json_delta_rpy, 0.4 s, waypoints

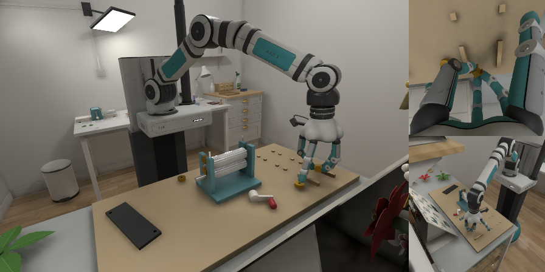R 701 246 67, 7 3 -100, 88 48 7, 15, tips 0 -17 146, 102 -33 138, 7 13 146, -7 13 145, -102 -34 138. Base. Camera 1000 -302 373, -82 46 -34, 50 86 -6

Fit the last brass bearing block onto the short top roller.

{"arm": {"position": {"x": -23.8, "y": -20.9, "z": 50.0}, "rotation": {"roll": 15.6, "pitch": -13.2, "yaw": -24.5}, "grip": 0.00, "thumb": {"thumb_x": 0.0, "thumb_y": 17.3, "thumb_z": -10.6}, "index": {"index_x": -10.5, "index_y": 3.1, "index_z": 6.1}, "middle": {"middle_x": -4.0, "middle_y": -14.0, "middle_z": -8.0}, "ring": {"ring_x": 2.9, "ring_y": -13.0, "ring_z": -5.9}, "little": {"little_x": 3.6, "little_y": 1.3, "little_z": 2.9}}, "base": {"forward": -0.5, "left": 0.3, "turn_left": 0.0}}
